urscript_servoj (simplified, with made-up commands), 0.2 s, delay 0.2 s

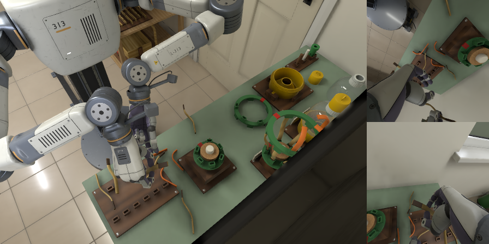R joints 74 27 -66 104 -135 99 -73, 595 -52 185, 11 38 -92, 81 -56 -14, 3, tips 17 32 107, 19 55 108, 7 44 67, -10 41 60, -21 40 54. L joints 94 28 -100 122 53 -67 -91, 526 -6 158, 90 -34 -28, 32 5 95, 17, tips 15 -31 124, 24 -62 125, 6 -63 125, -10 -40 66, -22 -39 59. Torso joints 636. Base. Camera 836 -132 812, -43 32 -85, 60 80 0
right: servoj([1.2922, 0.4631, -1.1437, 1.8194, -2.3528, 1.7228, -1.2670])
right: rq_move(248)
right: set_thumb([0.017, 0.032, 0.107])
right: set_index([0.019, 0.055, 0.108])
right: set_middle([0.007, 0.044, 0.067])
right: set_ring([-0.010, 0.041, 0.060])
right: set_little([-0.021, 0.040, 0.054])
left: servoj([1.6407, 0.4863, -1.7475, 2.1209, 0.9196, -1.1755, -1.5956])
left: rq_move(210)
left: set_thumb([0.015, -0.031, 0.124])
left: set_index([0.024, -0.062, 0.125])
left: set_middle([0.006, -0.063, 0.125])
left: set_ring([-0.010, -0.040, 0.066])
left: set_little([-0.022, -0.039, 0.059])
set_torso([0.636])
set_base([0.000, 0.000, 0.0000])

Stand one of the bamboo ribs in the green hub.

right: servoj([1.2926, 0.4611, -1.1443, 1.8188, -2.3551, 1.7281, -1.2587])
right: rq_move(255)
right: set_thumb([0.017, 0.032, 0.106])
right: set_index([0.019, 0.052, 0.107])
right: set_little([-0.020, 0.040, 0.054])
left: servoj([1.7141, 0.3906, -1.8182, 2.1569, 0.8521, -1.2460, -1.7384])
left: set_ring([-0.010, -0.040, 0.067])
left: set_little([-0.021, -0.039, 0.060])
